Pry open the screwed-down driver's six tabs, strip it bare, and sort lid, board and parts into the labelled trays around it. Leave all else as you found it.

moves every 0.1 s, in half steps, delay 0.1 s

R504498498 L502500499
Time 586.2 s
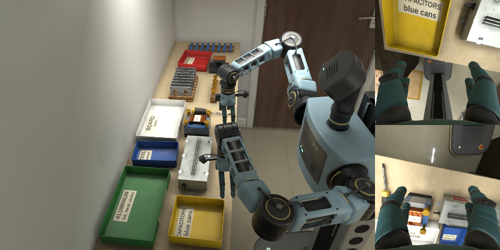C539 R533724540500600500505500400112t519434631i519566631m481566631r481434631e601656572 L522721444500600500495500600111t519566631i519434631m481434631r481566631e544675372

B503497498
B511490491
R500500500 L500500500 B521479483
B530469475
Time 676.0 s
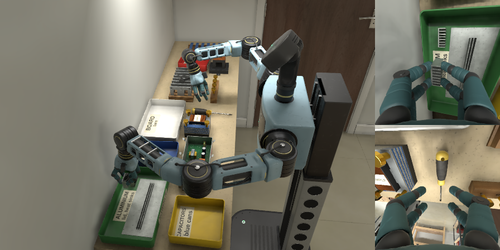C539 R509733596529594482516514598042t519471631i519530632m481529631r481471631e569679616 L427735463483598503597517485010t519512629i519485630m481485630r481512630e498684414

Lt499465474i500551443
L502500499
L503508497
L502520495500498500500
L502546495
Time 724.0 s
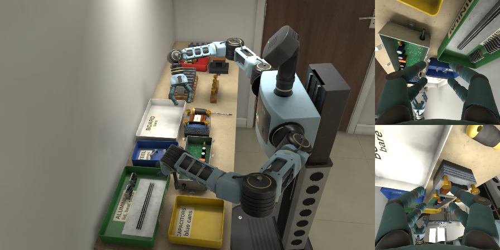C539 R482726576513582444597500523046t518469631i519531631m481531631r481469631e550684624 L472727466489582556402501479038t519528631i519473631m481474631r481526631e537670387

L563498555465532472500t500494500i500504500m500504500r500496500
L587496574448544463500t500499500m500501500r500499500
L605498590437552459500t500489497i500518494m500516495r500483495
L611514592433554460500t500498500i500503500m500502500r500498500
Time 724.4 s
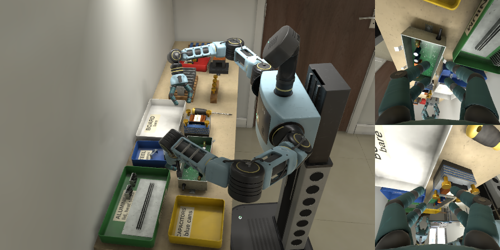C539 R482727576513582444597500523046t518469631i519531631m481531631r481469631e550684624 L482727474510592539401513495027t519523631i519479631m481478631r481521631e530665395

L600532584438548465500t500488496i500515494m500516494r500485494
L580546564451538474500t500503501i500492502m500495502r500507502
L557550542464526484500r500507502e457502603
L535538523481516491500t500506502e476504564
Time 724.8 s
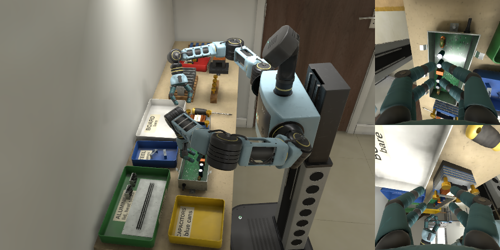C539 R482727577513582444597500523046t518469631i519531631m481531631r481469631e550684624 L497732486532595503406531512013t519517630i519487629m481486629r481514629e517660418

L518522510
hold
hold
hold
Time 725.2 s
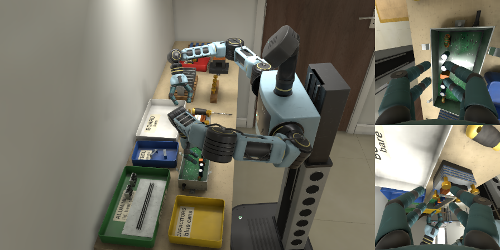C539 R482727576513582444597500523046t518469631i519531631m481531631r481469631e550684624 L500735488534594495407534514025t519521631i519480631m481480631r481520631e515660425

hold
L503508497
L503522497498500501500
L503548497
L503568497
L503574497
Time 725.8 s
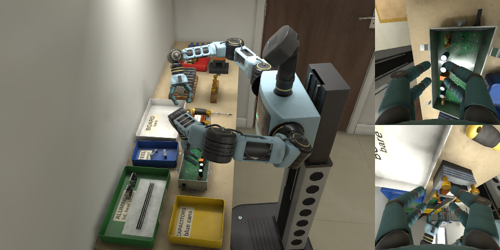C539 R482727576513582444597500523046t518469631i519531631m481531631r481469631e550684624 L500738488534594495407534514025t519521631i519480631m481480631r481520631e514661426

L501566497
L501548497
L504534498
hold
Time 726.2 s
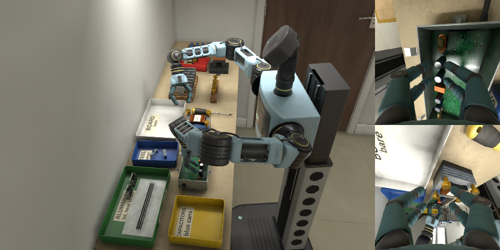C539 R482727576513582444597500523046t518469631i519531631m481531631r481469631e550684624 L500749488534594494407535514025t519521631i519480631m481480631r481520631e512666427

hold
L501504497
Lt500495500i500505500m500505500r500495500
L501500497
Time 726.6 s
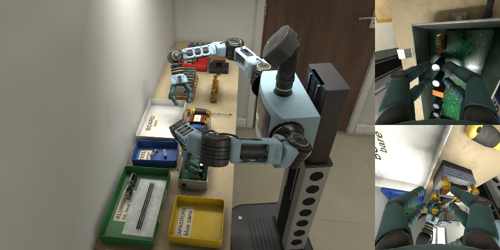C539 R482727576513582444597500523046t518469631i519531631m481531631r481469631e550684624 L501751488534594494407534514025t519521631i519480631m481480631r481520631e512667428

Lt500495500i500505500m500505500r500495500
Lt500495500i500501500m500501500r500495500
Lt500497499i500505498m500506498r500495498
Lt500491496i500515494m500516494r500486494
Lt500486493i500525488m500525488r500477489
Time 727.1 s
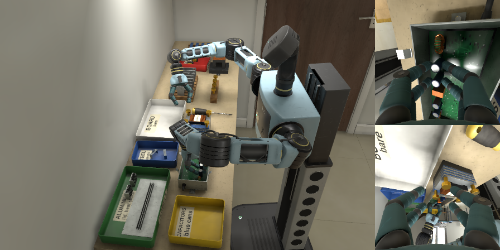C539 R482727576513582444597500523046t518469631i519531631m481531631r481469631e550684624 L500751488534594494407534514016t519515631i519483631m481483631r481515631e512667428

Lt500485493i500526488m500526487r500476488
hold
Li500523488m500524488
hold
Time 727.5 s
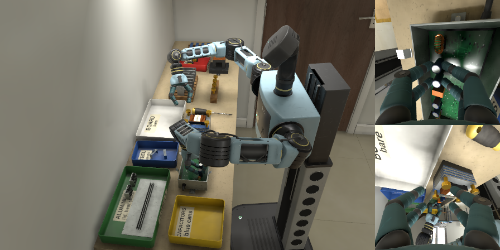C539 R482727576513582444597500523046t518469631i519531631m481531631r481469631e550684624 L500751488533594494407534514012t519514630i519486630m481486630r481515630e512667428

hold
L504494498
L504488498
L504474498
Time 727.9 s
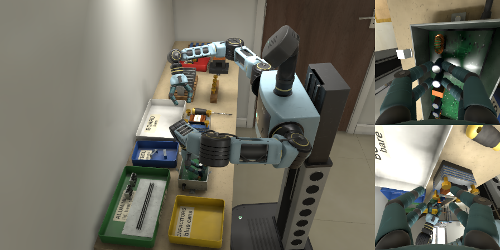C539 R482727576513582444597500523046t518469631i519531631m481531631r481469631e550684624 L500751488534594494407534514012t519514630i519486630m481486630r481515630e512667428

L504458498
L502430499
L501404497
L504402485500494500500
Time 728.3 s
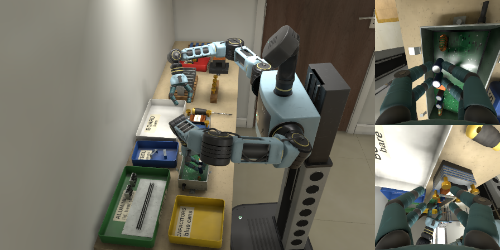C539 R482727576513582444597500523046t518469631i519531631m481531631r481469631e550684624 L500744488533594495407534514012t519514630i519486630m481486630r481515630e513665427

L505414469501488502500
L509444434501476502500e540466433
L511470400500464504500
L515488361501448506500
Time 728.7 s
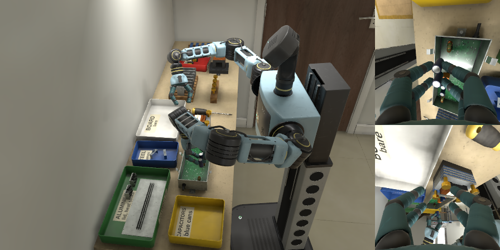C539 R482727577513582444597500523046t518469631i519531631m481531631r481469631e550684624 L501732482533595497406533507012t519514630i519486630m481486630r481515630e517658420

L520496332499436507500
L525498315499428507500e627534336
L528500311497428508500e642570340
L528504326497432508500e641586367
